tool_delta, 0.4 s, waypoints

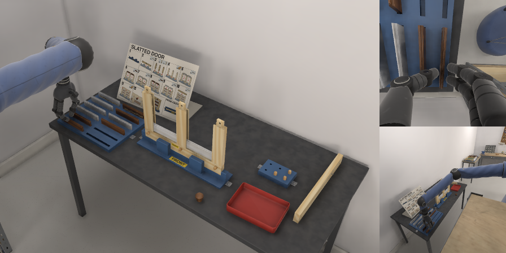R -583 1277 1620, -5 100 -7, -60 -8 -79, 17, tips 0 -20 176, 15 19 178, -15 19 178. Base. Camera 1331, 0 64 77, 100 0 0

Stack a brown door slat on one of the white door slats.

R499498523500500500491t500505500i500494500m500495500 B500500500
